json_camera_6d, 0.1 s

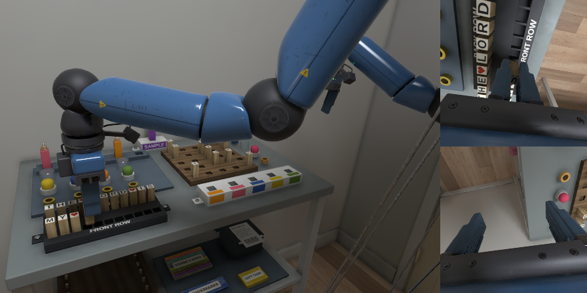R 296 -117 932, -19 86 48, -86 8 -50, 94. L -249 115 577, -7 92 38, 49 36 -80, 14. Base. Camera 1255, 6 -92 -38
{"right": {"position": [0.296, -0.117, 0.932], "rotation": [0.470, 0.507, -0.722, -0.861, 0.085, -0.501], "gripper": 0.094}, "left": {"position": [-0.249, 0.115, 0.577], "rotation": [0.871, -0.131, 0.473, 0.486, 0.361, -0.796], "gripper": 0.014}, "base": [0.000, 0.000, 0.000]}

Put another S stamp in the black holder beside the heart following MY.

{"right": {"position": [0.296, -0.117, 0.932], "rotation": [0.470, 0.507, -0.722, -0.861, 0.085, -0.501], "gripper": 0.094}, "left": {"position": [-0.250, 0.115, 0.577], "rotation": [0.872, -0.131, 0.471, 0.485, 0.362, -0.797], "gripper": 0.000}, "base": [0.000, 0.000, 0.000]}
